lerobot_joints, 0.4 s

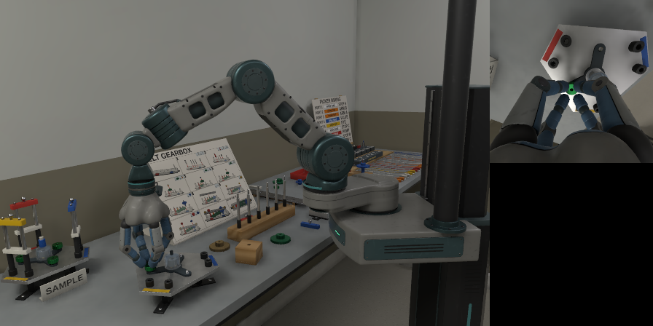R joints -27 13 38 86 0 56 -113, 639 191 94, 0 0 -100, -62 78 0, 18, tips 0 -19 157, 18 0 158, 0 18 157, -18 0 158. Torso joints 589. Base. Camera 401 1010 492, 1 -98 -22, -100 0 -4
{"j1.pos": -27.4, "j2.pos": 12.7, "j3.pos": 37.6, "j4.pos": 86.5, "j5.pos": -0.3, "j6.pos": 55.9, "j7.pos": -113.4, "grip.pos": 11, "thumb_x.pos": 0.0, "thumb_y.pos": -18.8, "thumb_z.pos": 157.4, "index_x.pos": 18.4, "index_y.pos": 0.0, "index_z.pos": 157.9, "middle_x.pos": 0.0, "middle_y.pos": 18.2, "middle_z.pos": 157.4, "ring_x.pos": -18.4, "ring_y.pos": 0.0, "ring_z.pos": 157.8, "t1.pos": 588.6, "forward.pos": 0.0, "left.pos": 0.0, "turn_left.pos": 0.0}

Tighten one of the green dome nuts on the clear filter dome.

{"j1.pos": -23.9, "j2.pos": 7.9, "j3.pos": 37.9, "j4.pos": 87.2, "j5.pos": -0.3, "j6.pos": 55.0, "j7.pos": -154.5, "grip.pos": 11, "thumb_x.pos": 0.0, "thumb_y.pos": -18.7, "thumb_z.pos": 157.3, "index_x.pos": 18.2, "index_y.pos": 0.0, "index_z.pos": 157.8, "middle_x.pos": 0.0, "middle_y.pos": 18.1, "middle_z.pos": 157.4, "ring_x.pos": -18.8, "ring_y.pos": 0.0, "ring_z.pos": 157.0, "t1.pos": 589.5, "forward.pos": 0.0, "left.pos": 0.0, "turn_left.pos": 0.0}
